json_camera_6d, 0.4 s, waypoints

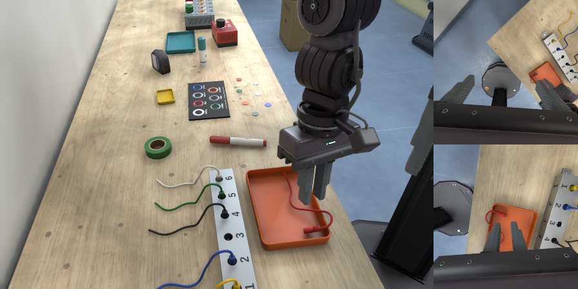R 154 78 532, 5 86 51, -92 23 -32, 18. L 219 34 252, 5 76 64, -78 -38 50, 110. Camera 512, -4 -76 -64
{"right": {"position": [0.154, 0.078, 0.532], "rotation": [0.392, 0.451, -0.802, -0.919, 0.235, -0.317], "gripper": 0.018}, "left": {"position": [0.219, 0.034, 0.252], "rotation": [-0.625, 0.526, -0.577, -0.779, -0.376, 0.502], "gripper": 0.110}}

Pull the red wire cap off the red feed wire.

{"right": {"position": [0.166, 0.089, 0.546], "rotation": [0.775, 0.319, -0.546, -0.631, 0.350, -0.692], "gripper": 0.018}, "left": {"position": [0.219, 0.034, 0.252], "rotation": [-0.625, 0.525, -0.578, -0.779, -0.376, 0.501], "gripper": 0.110}}
